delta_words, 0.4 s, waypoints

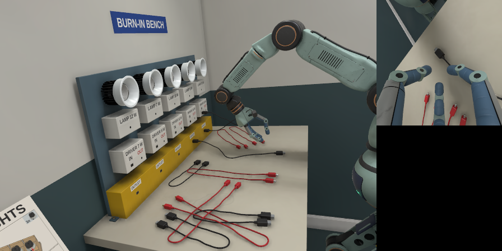R 277 409 1155, 58 80 -11, -80 59 9, 34, tips 0 -25 147, 22 13 147, -22 13 147. Base. Camera 1298, -3 27 96, 99 13 0

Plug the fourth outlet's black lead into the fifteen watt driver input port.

R right 17 down 21 near 9 cw 10 tipright 9t500500500i500500499m500500500
